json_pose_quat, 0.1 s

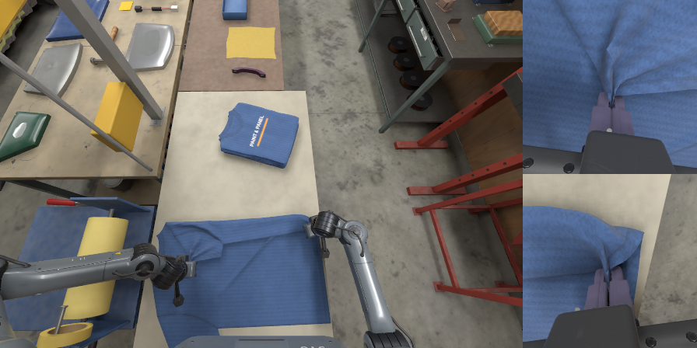R 300 -208 29, 0 0 -100, 27 -96 0, 6. L 163 272 43, 0 0 -100, 1 -100 0, 5. Base. Head 0 69. Camera 216 0 901, 36 0 -93, 0 -100 0
{"right": {"position": [0.300, -0.208, 0.029], "rotation": [0.001, -0.991, -0.135, 0.000], "gripper": 0.006}, "left": {"position": [0.163, 0.272, 0.043], "rotation": [0.000, 1.000, 0.006, 0.001], "gripper": 0.005}, "base": [0.000, 0.000, 0.000], "head": [0.000, 1.201]}

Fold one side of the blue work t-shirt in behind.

{"right": {"position": [0.299, -0.208, 0.028], "rotation": [0.001, -0.991, -0.133, 0.000], "gripper": 0.007}, "left": {"position": [0.162, 0.271, 0.041], "gripper": 0.002}}
